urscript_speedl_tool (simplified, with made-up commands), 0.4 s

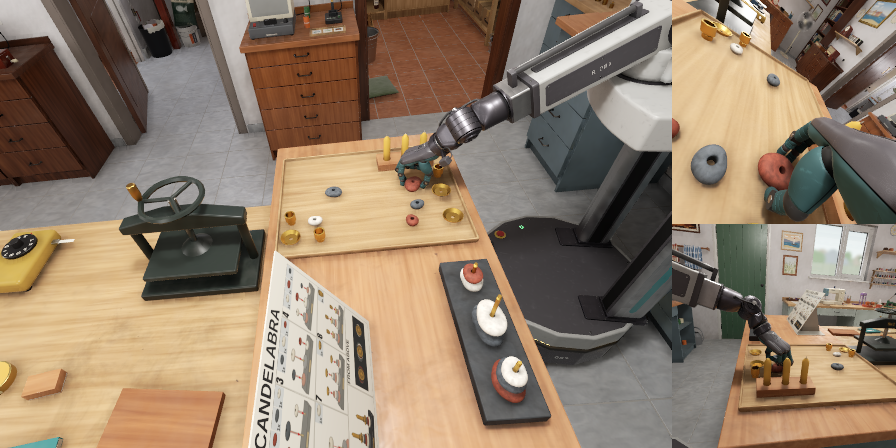R 159 712 830, 0 100 0, -90 0 44, 42, tips 15 17 122, 24 74 123, 6 74 123, -9 31 78, -18 32 69. Base. Camera 1532, -7 72 69, 100 9 0

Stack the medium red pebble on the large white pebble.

speedl(in_tool([0.003, -0.003, -0.028, 0.00, 0.00, 0.00]), a=5)
rq_move(188)
set_thumb([0.004, 0.041, -0.013])
set_index([-0.001, -0.022, -0.003])
set_middle([0.000, -0.022, -0.006])
set_ring([0.000, -0.003, -0.011])
set_little([0.003, -0.002, -0.014])
set_base([0.000, 0.000, 0.000])
